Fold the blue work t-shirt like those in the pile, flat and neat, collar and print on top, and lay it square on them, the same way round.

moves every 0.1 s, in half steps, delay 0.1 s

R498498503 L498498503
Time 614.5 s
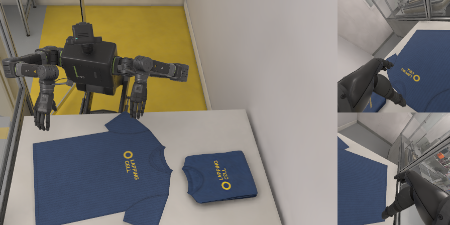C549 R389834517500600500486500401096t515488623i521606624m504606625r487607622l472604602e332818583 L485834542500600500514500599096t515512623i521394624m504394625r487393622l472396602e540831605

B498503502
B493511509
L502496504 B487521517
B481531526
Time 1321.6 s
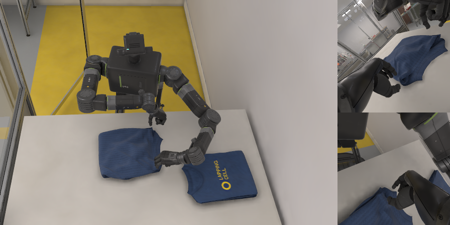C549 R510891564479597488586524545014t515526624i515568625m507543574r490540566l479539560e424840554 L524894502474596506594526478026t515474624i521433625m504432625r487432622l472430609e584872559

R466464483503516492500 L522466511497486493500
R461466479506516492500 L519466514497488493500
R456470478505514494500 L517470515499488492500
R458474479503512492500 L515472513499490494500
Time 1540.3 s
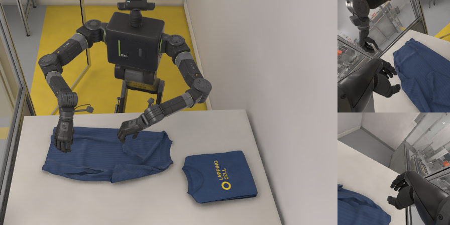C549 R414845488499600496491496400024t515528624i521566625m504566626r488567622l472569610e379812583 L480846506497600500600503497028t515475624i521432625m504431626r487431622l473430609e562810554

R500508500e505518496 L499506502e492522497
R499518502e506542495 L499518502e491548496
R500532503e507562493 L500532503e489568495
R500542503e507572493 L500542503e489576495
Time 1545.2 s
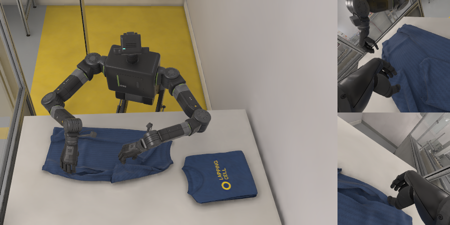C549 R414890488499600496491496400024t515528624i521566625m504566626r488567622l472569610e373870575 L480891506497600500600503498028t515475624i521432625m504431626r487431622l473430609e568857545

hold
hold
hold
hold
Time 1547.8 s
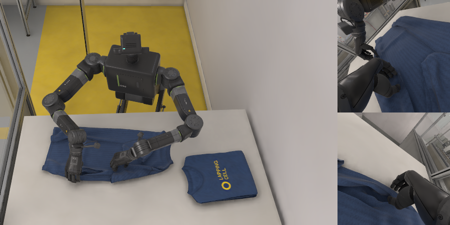C549 R418909486500600500490500401024t515528624i521566625m504566626r488567622l472569610e374873574 L470909505498600499600502493028t515475624i521432625m504431626r487431622l473430609e560864542

R502504501 L502506501
R502504501 L499504502
R500504503 L499504502
R499504502 L500504503
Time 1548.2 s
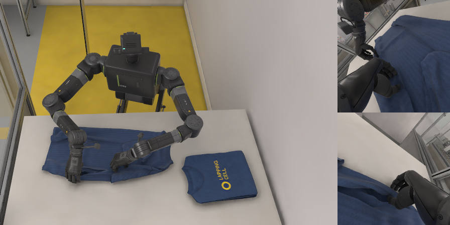C549 R418910486500600500490500401024t515528624i521566625m504566626r488567622l472569610e375874575 L470910505498600499600502493028t515475624i521432625m504431626r487431622l473430609e560865542

R499504502 L500504503
R500504503 L500504503
R500504503 L499506502
R499504502 Lm501500499
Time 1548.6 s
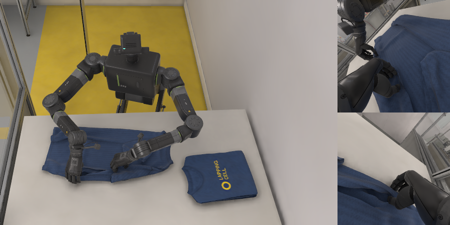C549 R418911486500600499490499401023t515528624i521566625m504566626r488567622l472569610e375874575 L470911505498600499600502493028t515475624i521432625m504431626r487431622l473430609e560865542

R500504500
hold
hold
L500504503
Rt501499501 Lr501500500
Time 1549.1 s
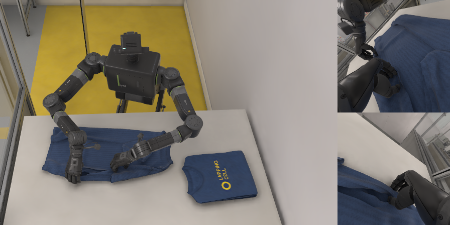C549 R418911486500600500490500401024t514527624i521566625m504566626r488567622l472569610e375874575 L470911505498600499600502493028t515475624i521432625m505432625r487431622l473430609e559866542

Lm499500501
Rt501503501i500499501m500497500r500497500l500496500 Lt500498500i500502500m499502501r500503500l500503500
Rt501506500i500497501m500494500r500494500l500494500 Lt500495500i500505500m500504500r500505500l500505500
Rt501507500i500495500l500494500 Lm500505500l500505500
Rt501508499i500493499m500494499r500494500l500494500 Lt500495500i500505500m500505500r500505500l500505500
Rt500507500i500494500m500494500r500494500l500494500 Lt501495500i500505500m500505500r500505500l500506500
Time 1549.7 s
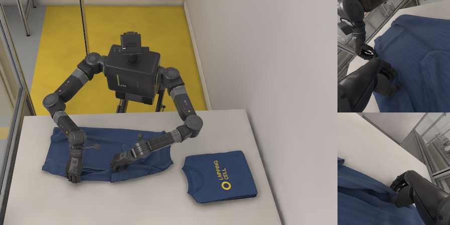C549 R418911486500600500490500401017t515531625i521563626m504562626r488562622l472563610e375874575 L470911505498600499600502493022t514473624i521435625m504435625r488435622l473434610e559866542

Rt500507499i500495500m500495500r500494500l500494500 L499506502t501495500i500505500m500505500r500505500l500506500
Rt500506500i500495500m500495500r500494500l500494499 Lt501494500i500506500m500505500r500505500l500506500
Rt500506500i500494500m500494500r500494500l500494499 Lt500494500i500506500m500505500r500505500l500506500
Ri500494500m500494500r500494500l500494500 L502506501t500498500i500507500m500506500r500505500l500506500
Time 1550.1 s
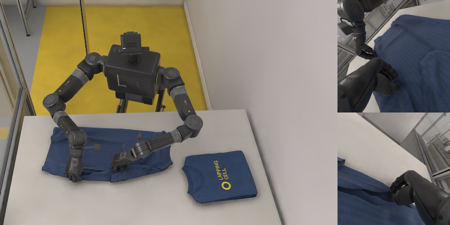C549 R418911486500600500490500401004t515537625i521557626m504556626r488554622l472556609e375874575 L470911505498600499600502493014t515470625i521440626m504441626r488441622l473441610e559866542

Rt501501499i500493499m500493499r500494499l500495500 Li500507499m500506499r500506500l500506500
Rt501505498m500497498 Li500508499m500506500r500506500l500506499
Rt502519494i499490496m501495497 L502504501i500507498m500506500r500506500
Rt504532487i498485493m501492495 Lt500498499i500506499m500505500r500505499
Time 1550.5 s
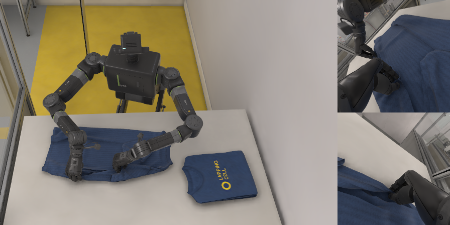C549 R418911486500600499490499401001t514536625i521552626m503551626r487547621l472549609e375874574 L470911505498600499600502493007t515469625i521448626m504447625r488448622l473449609e559866542

Rt505540481i498481490m501489494 Lt501489498i499504499m500502499
Lt502476493i498509497m501504497
L499506502t504466486i498515493m501507495r500501500
L499506502t505464483i498519491m501509495
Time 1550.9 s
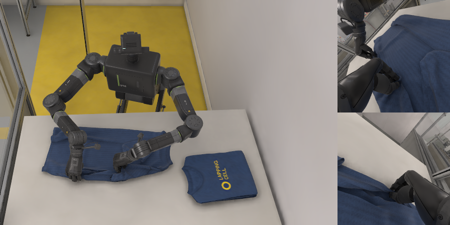C549 R418911486500600499490499401000t514540625i520554626m502553626r487547621l472549609e375874575 L470911505498600499600502493001t514466625i521451625m504451625r488452621l473451609e559866542

Lt505464483
hold
hold
R498506503 Li497520490m500510495
Lt505464483
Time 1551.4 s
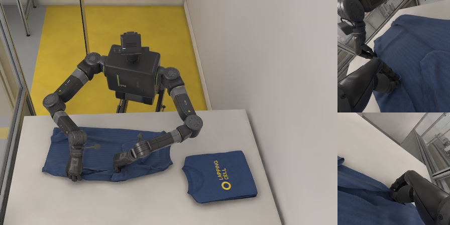C549 R418911486500600499490499401000t515541625i521554626m502551626r487547621l472549609e375874575 L470911505498600499600502493000t515465625i521450625m504451625r488453622l473451609e559866542

hold
R499506502 Lt505463483i497521490
hold
hold
Lt505463482
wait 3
Lm503509495
hold
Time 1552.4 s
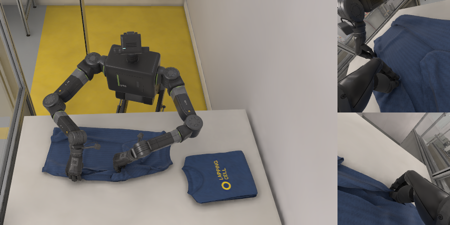C549 R418911486500600499490499401000t515541625i521554626m502551626r487547621l472549609e375875575 L470911505498600499600502493000t514464625i521450625m502452625r488453622l473451609e559866542

Lm502510495
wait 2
R499500502 L502498501
R497492500 L504490501
R497482498 L507480497
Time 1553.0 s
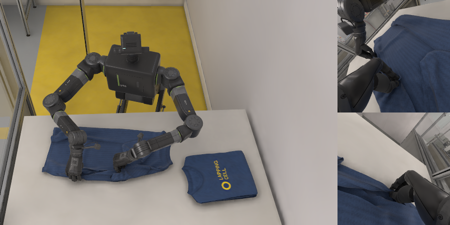C549 R418911486500600499490499401000t515541625i521554626m502551626r487547621l472549609e375874575 L470910505498600499600502493000t515464625i521450625m506452626r488453622l473451609e559866542

R497472498500500500500 L510468497
R498468499 L510462497502500501500
R497468500 L511462498
R498468499 L511464495501500498500
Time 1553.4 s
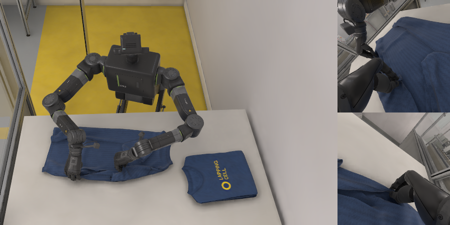C549 R418907485500600500490500401000t515541625i521555626m502551625r487547621l472549609e375872574 L471906504498600500600502493000t515464625i521450625m506452626r488453622l473451609e560864542

R498468499502500501500 L509464494
R498474499 L507470497
R498480499 L506480499
L503488500
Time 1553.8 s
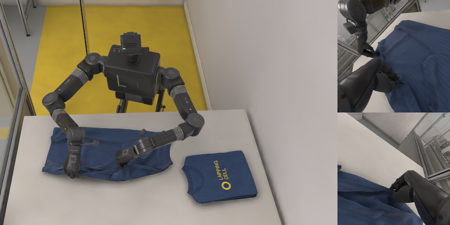C549 R417901485500600500490500401000t515541625i521555626m502551625r487547621l472549609e376870573 L473899503499600500600501493000t515464625i521450625m506452626r488453622l473451609e560861542

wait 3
L500498503
hold
R499498502
hold
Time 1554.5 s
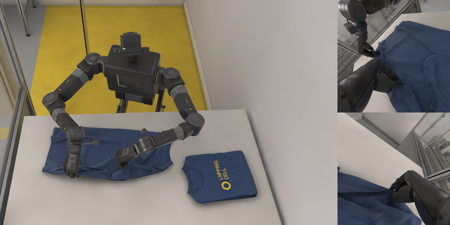C549 R417900484499600501490501401000t515541625i521555626m502551625r487547621l472549609e376869573 L474898503499600500600501493000t515464625i521450625m506452626r488453622l473451609e561860542

L502496501
L504490501502498501500
R499496502 L508482499502496501500
R498496499 L512474497500494500500
R497496498498498499500 L516466495499494502500
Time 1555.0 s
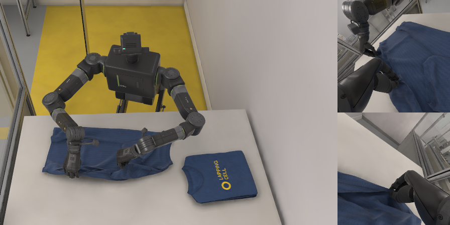C549 R417900484500600501490501401000t515541625i521555626m502551625r487547621l472549609e376869573 L475896502498600501600502495000t515464625i521450625m506452626r488453622l473451609e561860542

R497496498 L521460491499492502500e514480505
R497494498 L527456487500490503500e515476506
R495492496500498500500 L530452482500488503500
R496492495 L530450480500488503500
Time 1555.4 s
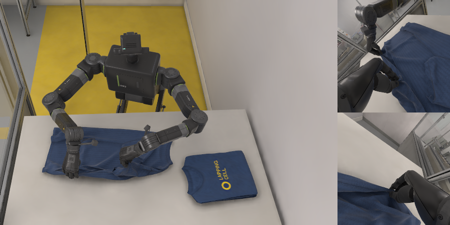C549 R416900483500600500491500400000t515541625i521555626m502551625r487547621l472549609e376869573 L479888500497600501600503501000t515464625i521450625m506452626r488453622l473451609e564856543

R496494495497498500500 L529454477499488502500
R496494495 L530458475499486502500
R494494495 L529466474499486502500
R494494495498498499500 L527472473500486503500
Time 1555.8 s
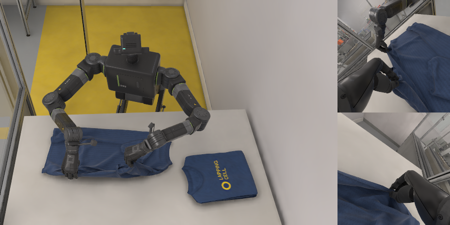C549 R416899482500600499492499400000t515541625i521555626m502551625r487547621l472549609e376868572 L485880495495600500599505510000t515464625i521450625m506452626r488453622l473451609e566853544

R495492496 L524478473500488503500
R494494495 L524486470499486504500
R494492495499498502500 L522492469498482503500
R496494495 L522498466498480503500
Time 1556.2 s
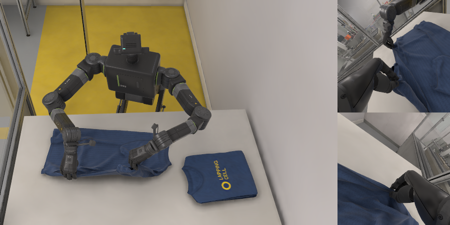C549 R414898480500600499493499400000t515541625i521555626m502551625r487547621l472549609e376868572 L490876488493600499598507519000t515464625i521450625m506451626r488453622l473451609e568851545

R496492495498498499500 L520502465496478505500
R494494495498498499500 L518506461496476505500
R494494495 L518508458496476505500e502500501
R494494495499498502500 L517512456496476505500
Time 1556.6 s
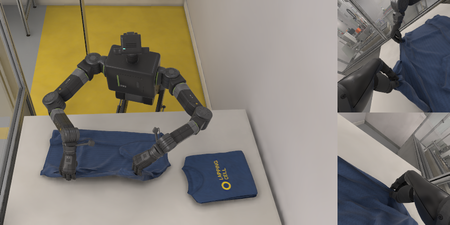C549 R414897479500600498495498400000t515541625i521555626m502551625r487547621l472549609e377868572 L494877480490599496593511534000t514464625i521450625m506451626r488453622l473451609e569852546

R495494496 L517514453496476505500
R492494497498498499500 L514520453496476505500
R494494495498498499500 L510522455498478503500
L508522461498482503500t505464482
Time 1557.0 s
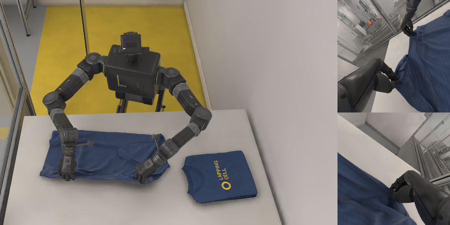C549 R413896478500600497496497400000t515541625i521555626m502551625r487547621l472549609e377867572 L497881470487599493586515548000t514464625i521450625m506451626r488453622l473451609e569853546

R498494499 L505518466498484503500
R497496500 L504516474498488503500
R497496500 L503512482499490502500
R497496500 L503508490499494502500
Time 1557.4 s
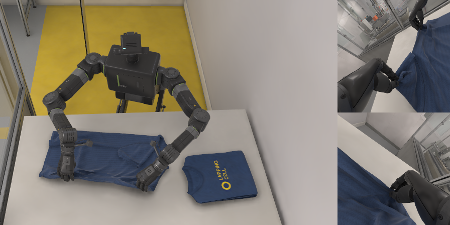C549 R412896477500600497497497400000t515541625i521555626m502551625r487547621l472549609e377867571 L498885464486599491581517557000t514464625i521450625m506451626r488453622l473451609e567855545

L501502496
hold
hold
hold
hold
hold
L499496502
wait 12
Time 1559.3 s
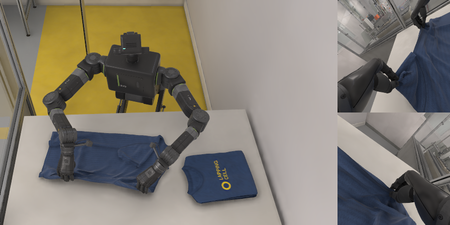C549 R412896477500600497497497400000t515542625i521555626m502551625r487547621l472549609e377866571 L498886462486598490580517558000t514464625i521451625m506451626r488453622l473451609e566856544

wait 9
R498494506 L498494506
R497488510 L497492508501502498500
R497480515 L497486510500504497500
R496472519 L497482515500506497500
R494468525499498502500 L497478518500508497500
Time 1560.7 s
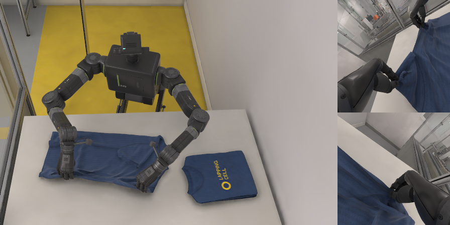C549 R412893478500600497497497400000t515542625i521555626m502551625r487547621l472549609e376866572 L498884463486599491581517557000t514464625i521451625m506451626r488453622l473451609e566855544

R493466530 L498478520502510497500
R492468531 L496478519502510497500
R494468533e479486512 L496476519502510497500
R493470534e478484514 L496476519501510498500e497484498
